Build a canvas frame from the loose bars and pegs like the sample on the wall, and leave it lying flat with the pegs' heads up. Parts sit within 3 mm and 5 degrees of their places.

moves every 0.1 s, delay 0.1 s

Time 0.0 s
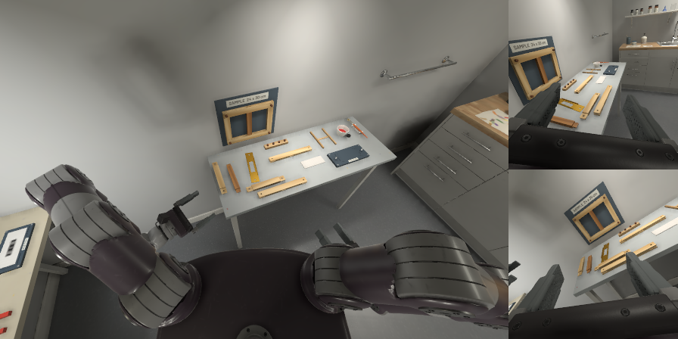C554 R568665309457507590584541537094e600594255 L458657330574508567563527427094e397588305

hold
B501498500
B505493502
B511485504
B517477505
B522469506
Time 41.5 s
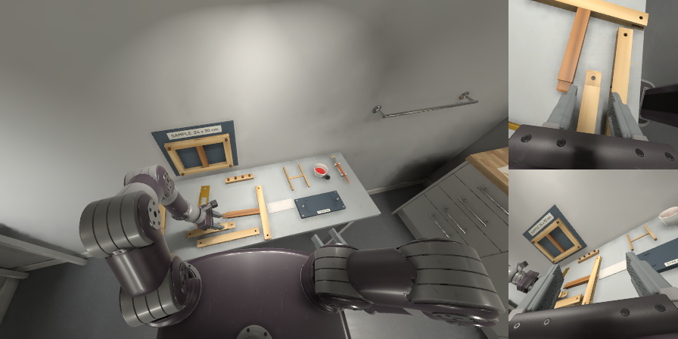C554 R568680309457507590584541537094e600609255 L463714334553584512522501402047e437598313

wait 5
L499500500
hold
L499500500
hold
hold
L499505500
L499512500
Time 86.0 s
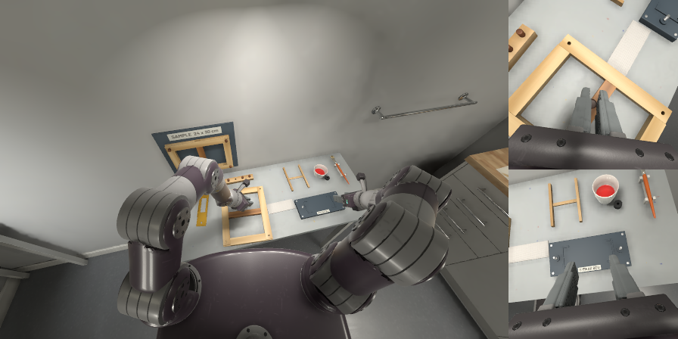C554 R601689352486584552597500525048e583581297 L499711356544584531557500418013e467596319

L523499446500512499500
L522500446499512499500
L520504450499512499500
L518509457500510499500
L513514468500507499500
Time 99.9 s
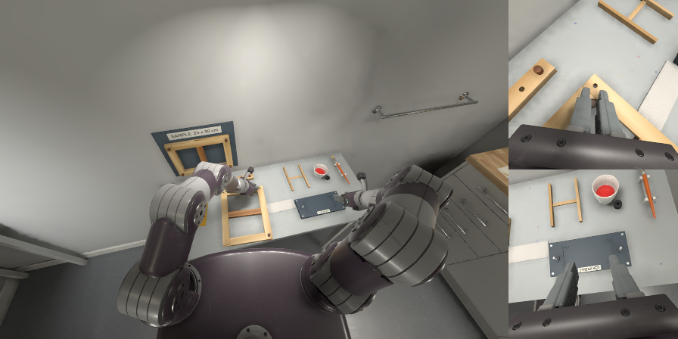C554 R601688351486584552597500525048e582580296 L506719385547578542567500425013e470613327

L504500503
L510501508
L516501511
L517501512
L512503508
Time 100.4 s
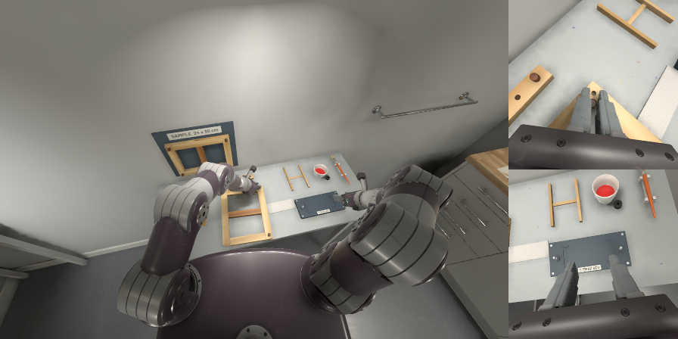C554 R601688351486584552597500525048e583580296 L510720388547578541566500425013e472615328

L505504503
L500504500
L499503499
hold
L499500499
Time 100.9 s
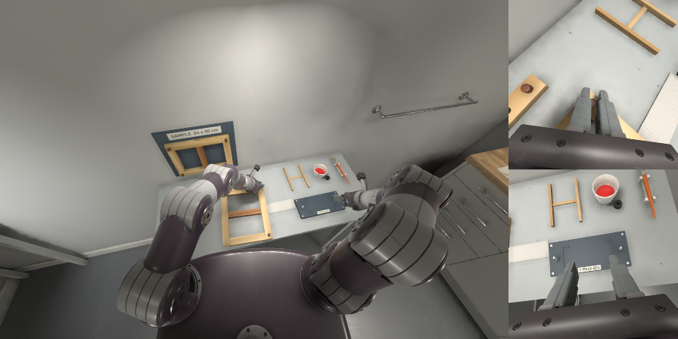C554 R601688351486584552597500525048e582580296 L513722390547578542567500425013e474619329

hold
hold
L499500499
L499500500
L499502500
L499503500
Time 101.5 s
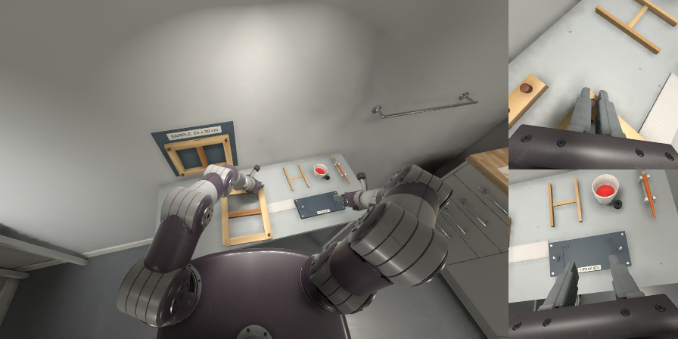C554 R601688351486584552597500525048e582580296 L513723390547578542566500425013e474619329

hold
L499500499
hold
hold
L499500498
L499502498
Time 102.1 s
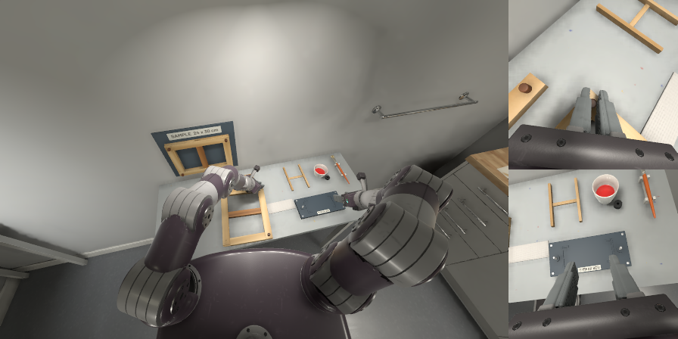C554 R601688351486584552597500525048e582580296 L513724390547578542567500425013e474621329

L499503498
L500503499500500500514
L500502499
hold
hold
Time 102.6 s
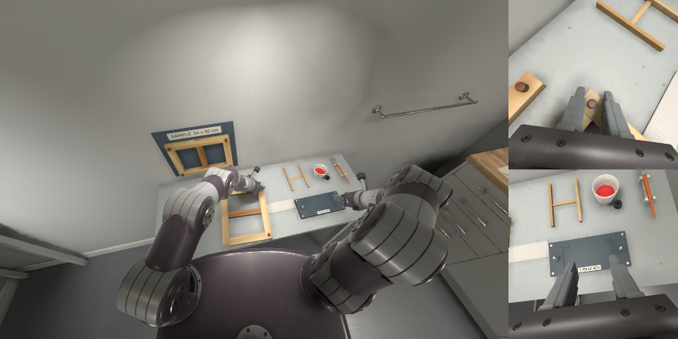C554 R601688351486584552597500525048e582580296 L513726390547578541567500425027e474622329

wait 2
L499493498
L498487499
L494479500501499500500
L488474502500498500504
L477475505500495500500
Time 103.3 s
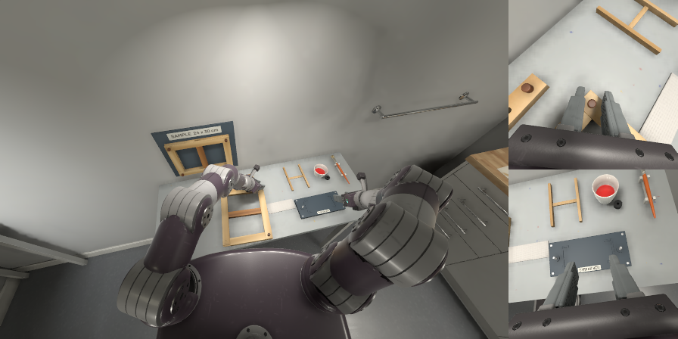C554 R601688351486584552597500525048e582580296 L512721390547578542567500426027e474618329

L464480509500493500508
L452489512500490500500
L445496515500489500504
L442499515500488500500
L442500516500488500503
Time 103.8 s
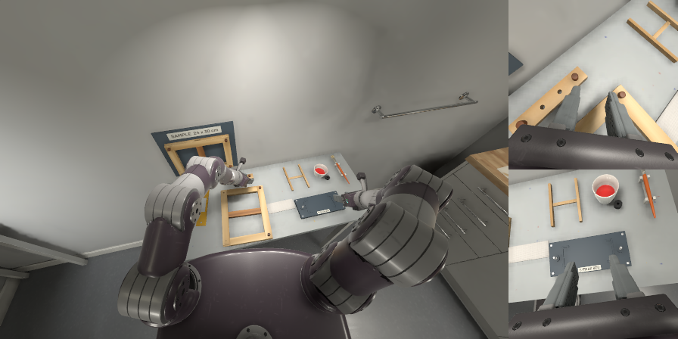C554 R601688351486584552597500525048e582580297 L493713396540578548577500436039e464610331

L448501514500489500500
L457504511500491500500
L471505507500494500500
L483505504500496501500
L492502501
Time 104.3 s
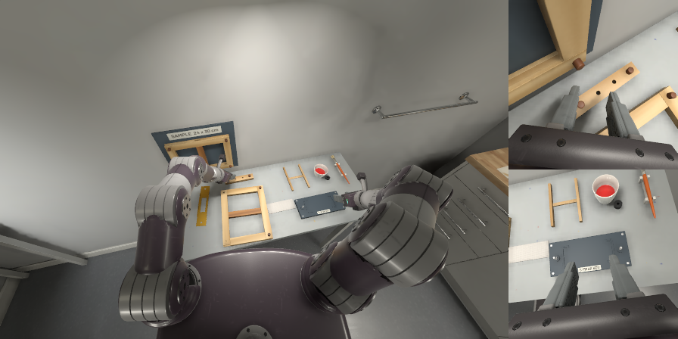C554 R601688351486584552597500525048e583580296 L469715403532578554586499450042e451612332

L497500500501499500500
hold
hold
L499505499500500500485
L497512500
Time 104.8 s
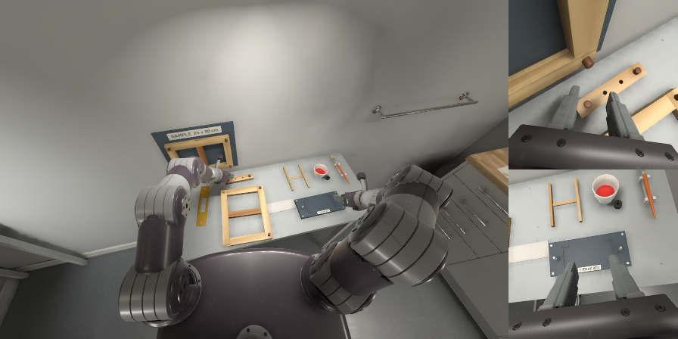C554 R601688351486584552597500525048e583580296 L467716404531577555587500451042e450613332

L497517500
L497518500
L498515500
L499509499
hold
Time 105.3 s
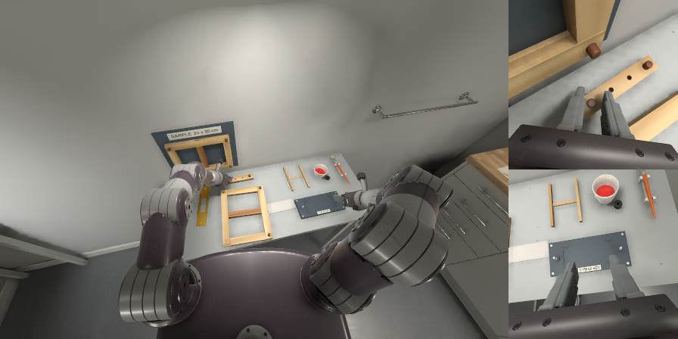C554 R601688351486584552597500525048e583580296 L466724404531578555587499451027e450621332

L500500499
hold
L499499499500500500473
hold
hold
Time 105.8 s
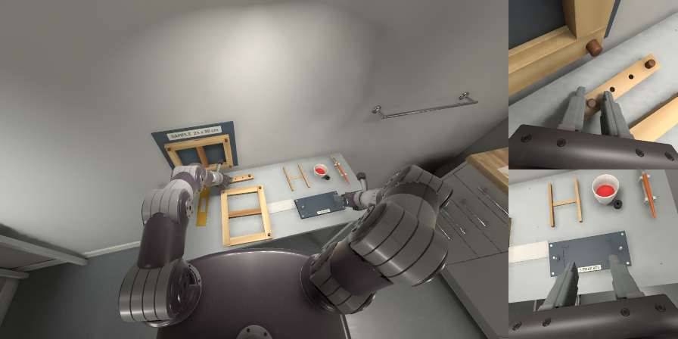C554 R601688351486584552597500525048e583580296 L466725404531578555587500451013e450623332

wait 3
L500497499
L500494499
L500489498
L499485498
L498478496
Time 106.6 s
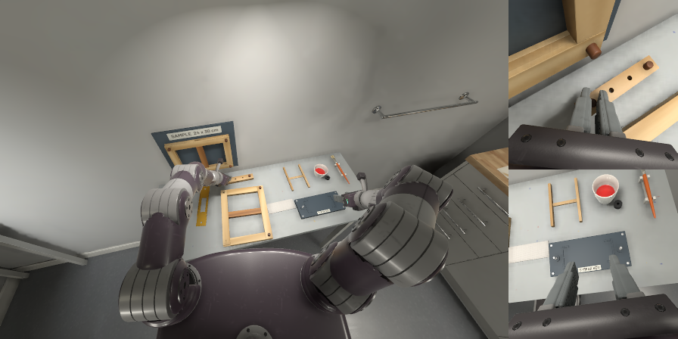C554 R601688351486584552597500525048e583580296 L466723404531578555587500451012e450620332

L497474492
L495474483
L492478473500499500500
L488486461
L486495452499499500500
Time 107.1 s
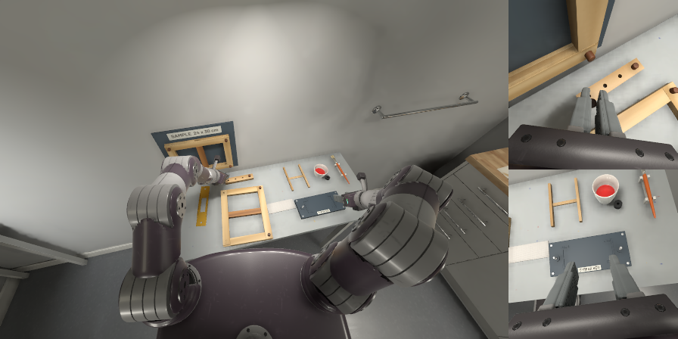C554 R601688351486584552597500525048e583580296 L464711398530577556588500452012e449607329

Re499500501 L486503452499499500500e490489484
L487508458499499500500
L490515469500499500500
L493519479
L497518489
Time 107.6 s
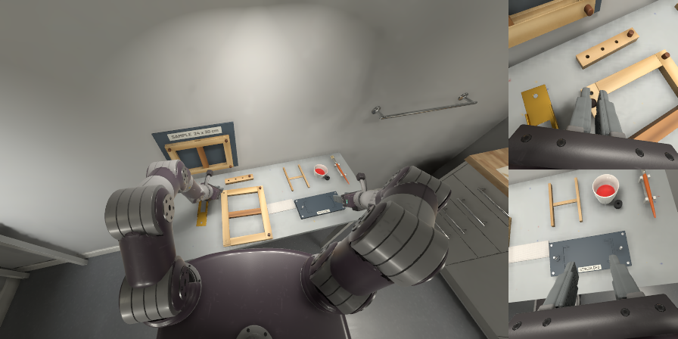C554 R601689352486584552597500525048e583581297 L458714378529578556589500454012e444604321

L499513495
L500507498
L499502499
hold
hold
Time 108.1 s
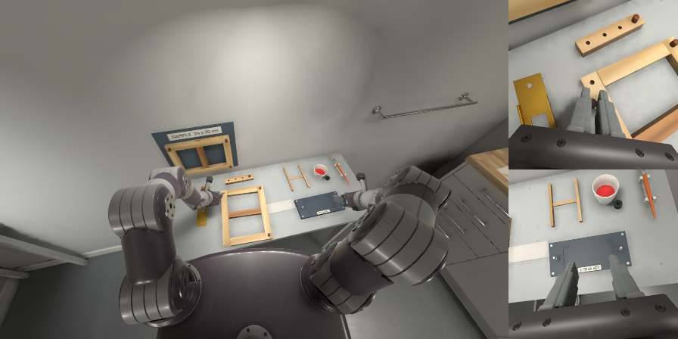C554 R601689351486584552597500525048e583581297 L457720375529578556589500454012e443609320

hold
hold
L500499500
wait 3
L503499506
L506500513
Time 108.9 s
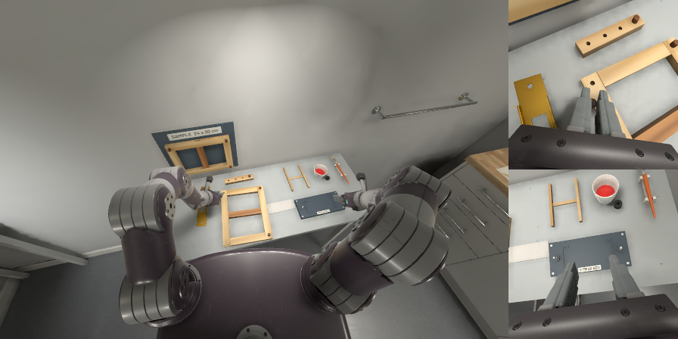C554 R601689351486584552597500525048e583581297 L457720375529578556589500454012e443609321

L508501519
L508501521
L507502515
L503504507
L500504501
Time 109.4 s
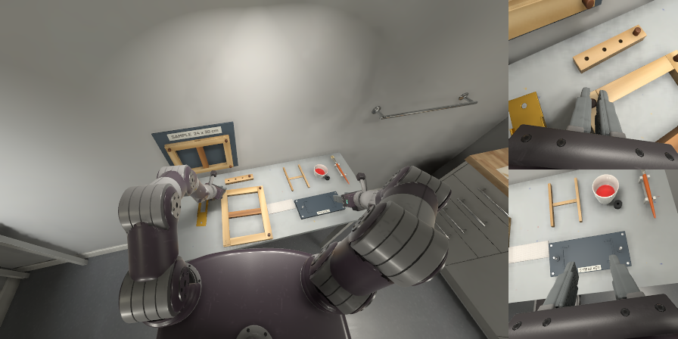C554 R601689351486584552597500525048e583581296 L461721384529578556589500454012e447612324

L499504499
hold
hold
hold
hold
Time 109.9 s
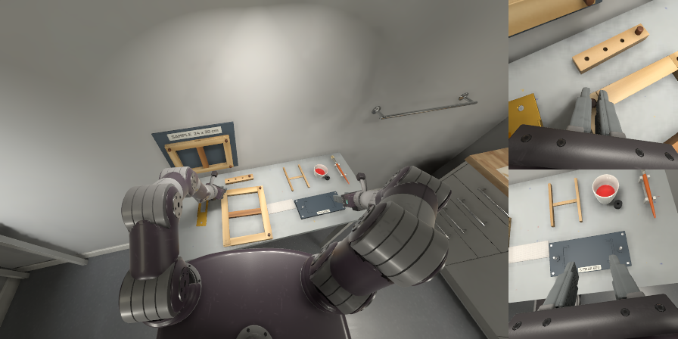C554 R601689351486584552597500525048e583581296 L461723384529578556589500454012e447614324

L500500499
L500502499
L499503499
L499502499
L499501499
hold
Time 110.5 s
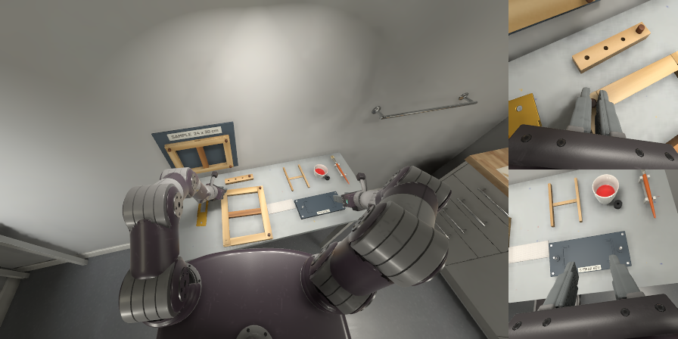C554 R601689351486584552597500525048e583581297 L461724385529578556589500454012e447615324

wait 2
L500500500
L499502500
L499503500
L499504500500499500515
hold
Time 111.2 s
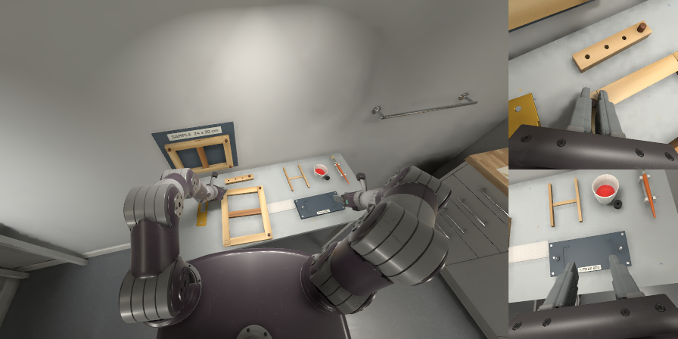C554 R601689351486584552597500525048e583581297 L461725385529578556589500454012e447616325

L500500499500500500500
hold
hold
hold
R494500502500499500500 L499495499
R487502506 L499489498
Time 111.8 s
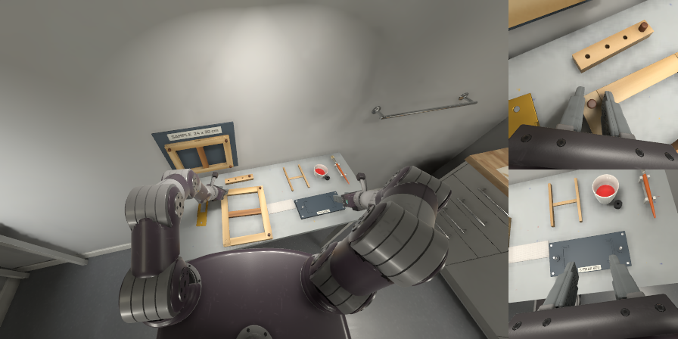C554 R601689352486584552597500525048e583581297 L461726385528578556589500455027e447617325

R476504512500498500500 L501480495500501500500
R467506516501497500500 L503474491500504500503
R459508520501497500500 L507476481499508500500
R455509523500497500500 L511481470499512500503
R452510525500496500500 L515489460498516500500
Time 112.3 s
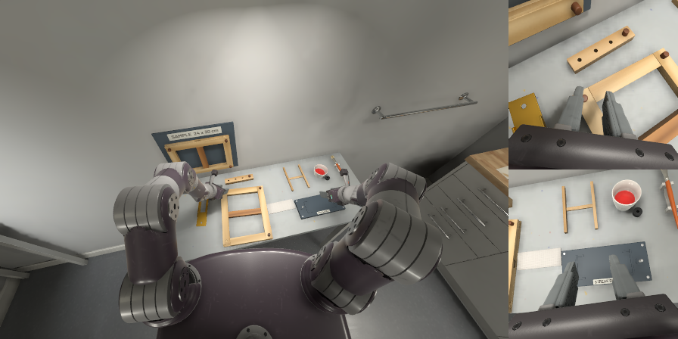C554 R586692360484584552596500529048e576584301 L463716379532578553585500448033e447607323

R452510525501496500500 L518496454498519500504
R452510525501496501500 L519500451498520501500
R452509525500496501497 L519500450498521501504
R453509525500496500500 L519499449498521501500
R452510525501496500500 L519499449498521501504
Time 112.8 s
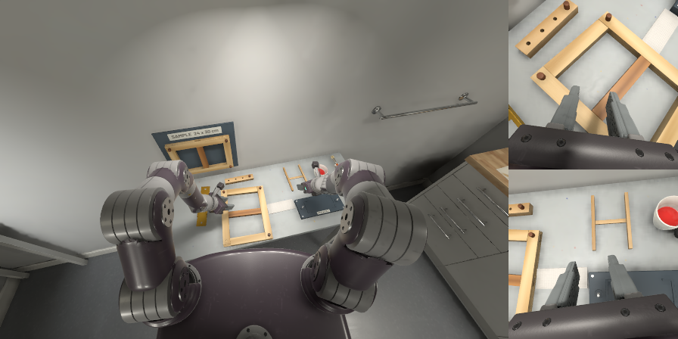C554 R562698374481584550593500536045e563590310 L472714356545581538564501423041e447600319

R452510525501496501500 L519500449499520501500
R452509524501496501500 L519500449499520501503
R453509525501496501500 L518500449498521501500
R453510525501496500500 L517500451498520501500
R453510525500496500500 L515503457499517501500
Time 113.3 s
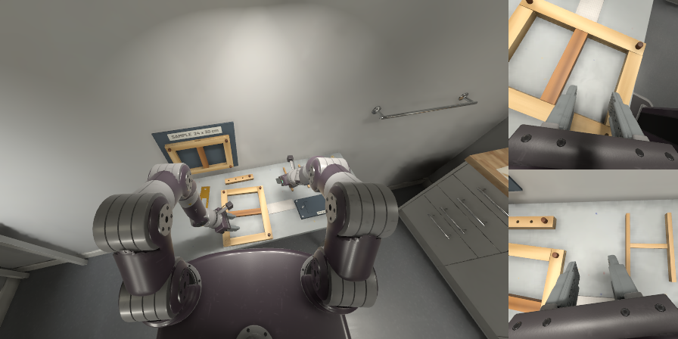C554 R538704388477584549590500543045e551598319 L482714331553583518532500405048e451597314

R452509525500496501500 L512506465499514501503
R453509526501496501500 L508507477499509500500
R453510525501496500497 L504507487500505500500
R453510525501496500500 L501504494
R454510525501496500500 L500501497500501500500
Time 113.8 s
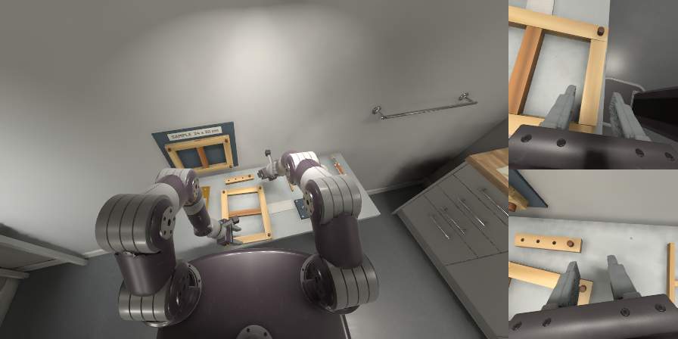C554 R514710402474584547587500549042e537606331 L486717318554584509515500401051e455599312

R460510522500497501500
R467510518500497501500
R478509512
R488506506
R495502503
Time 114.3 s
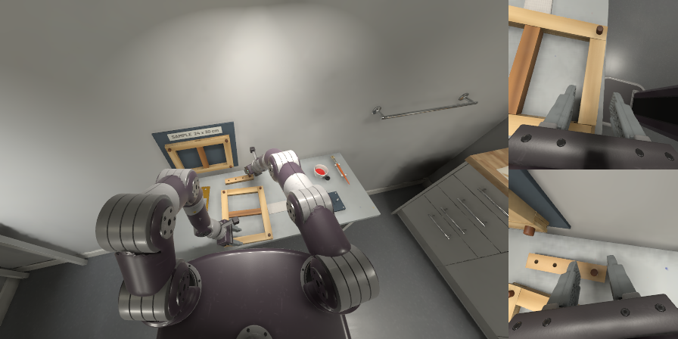C554 R497716411471584545585500553042e526615339 L487717317554584508515500401051e455599312

hold
hold
hold
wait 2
R503499498 L501499499
hold
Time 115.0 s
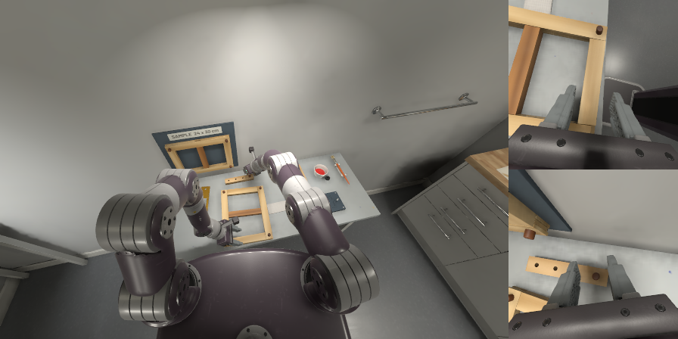C554 R496716412471584546585500553042e526617340 L486717317554584508515500401051e455600312

hold
L501500499
hold
L501501499
L500508500
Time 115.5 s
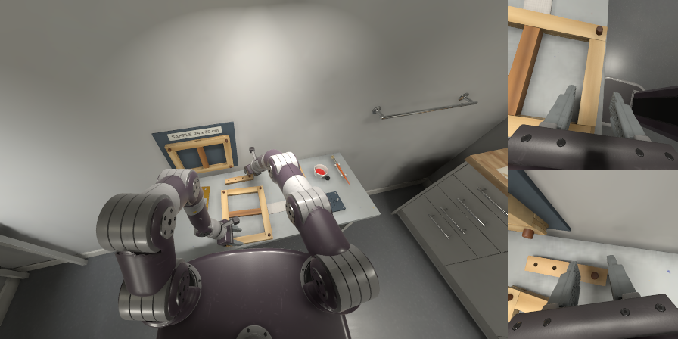C554 R497716412471584546585500553042e526617340 L487718317554584508515500401051e455600312

L500517501500501500500
L499523501
L499523501500501500500
L500519500
L500513500
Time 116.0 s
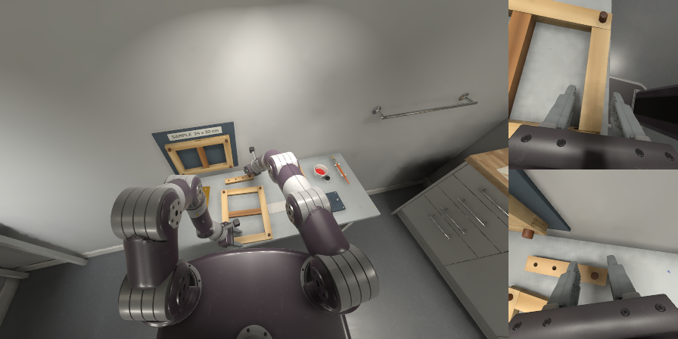C554 R497716412471584546585500553042e526617340 L487728318555584507513499401051e455609313

L500506501
L500502503
L500500504
L499499504
L499499504
